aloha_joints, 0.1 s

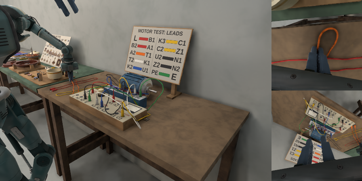R joints 124 58 -84 108 113 -87 -25, 427 -194 468, 35 34 -87, -93 19 -31, 20. L joints 85 102 -122 114 74 -56 -50, 245 484 23, 1 0 -100, 92 40 0, 3. Torso joints 453. Base. Camera 556 -858 456, 10 92 -37, 99 -11 0
[1.479, 1.780, -2.121, 1.990, 1.297, -0.978, -0.870, 0.03, 2.160, 1.016, -1.465, 1.893, 1.976, -1.524, -0.444, 0.18, 0.453, 0.000, 0.000, 0.000]

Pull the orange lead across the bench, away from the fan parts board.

[1.504, 1.861, -1.973, 2.068, 1.354, -1.149, -0.909, 0.00, 2.160, 1.015, -1.465, 1.893, 1.975, -1.524, -0.444, 0.18, 0.453, 0.000, 0.000, 0.000]
